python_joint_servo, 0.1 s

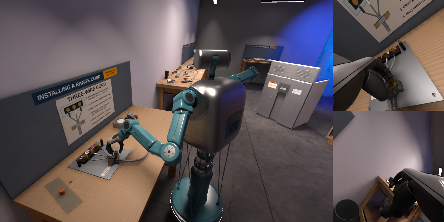R joints 43 109 -93 122 -71 -45 164, 376 -498 132, 65 2 -76, 76 -16 64, 18, tips 17 23 106, 17 70 108, 6 44 75. L joints -36 40 46 124 31 -76 46, 275 570 62, 0 0 -100, -64 -77 0, 31, tips 15 -24 124, 24 -70 125, 6 -69 125. Torso joints 346. Base. Camera -474 868 723, 65 -61 -45, -67 -74 4
right.servo_j([0.750, 1.898, -1.621, 2.127, -1.232, -0.789, 2.864])
right.gripper.move(0.018)
right.move_thumb(0.017, 0.023, 0.106)
right.move_index(0.017, 0.070, 0.108)
right.move_middle(0.006, 0.044, 0.075)
left.servo_j([-0.636, 0.702, 0.798, 2.170, 0.533, -1.326, 0.795])
left.gripper.move(0.031)
left.move_thumb(0.015, -0.024, 0.124)
left.move_index(0.024, -0.070, 0.125)
left.move_middle(0.006, -0.069, 0.125)
torso.move(0.346)
base.move(0.000, 0.000, 0.000)

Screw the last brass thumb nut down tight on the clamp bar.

right.gripper.move(0.019)
left.servo_j([-0.634, 0.701, 0.799, 2.169, 0.529, -1.331, 0.800])
left.gripper.move(0.024)
left.move_thumb(0.015, -0.028, 0.124)
left.move_index(0.024, -0.066, 0.125)
left.move_middle(0.006, -0.064, 0.125)
